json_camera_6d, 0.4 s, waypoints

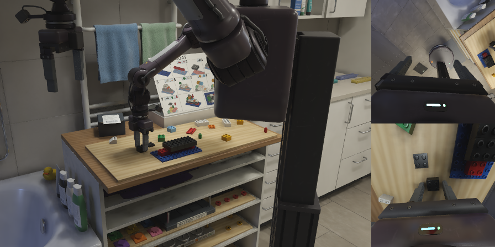R -181 91 1421, -1 94 34, 66 27 -70, 46. L -281 -102 820, -1 94 35, 21 -34 92, 110. Base. Camera 618, 1 -94 -35
{"right": {"position": [-0.181, 0.091, 1.421], "rotation": [0.752, -0.217, 0.623, 0.659, 0.266, -0.703], "gripper": 0.046}, "left": {"position": [-0.281, -0.102, 0.820], "rotation": [-0.978, -0.084, 0.193, 0.210, -0.336, 0.918], "gripper": 0.110}, "base": [0.000, 0.000, 0.000]}

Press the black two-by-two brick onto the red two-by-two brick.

{"right": {"position": [-0.181, 0.094, 1.422], "rotation": [0.756, -0.216, 0.618, 0.654, 0.271, -0.706], "gripper": 0.046}, "left": {"position": [-0.280, -0.102, 0.820], "rotation": [-0.978, -0.084, 0.193, 0.210, -0.336, 0.918], "gripper": 0.110}, "base": [0.000, 0.000, 0.000]}
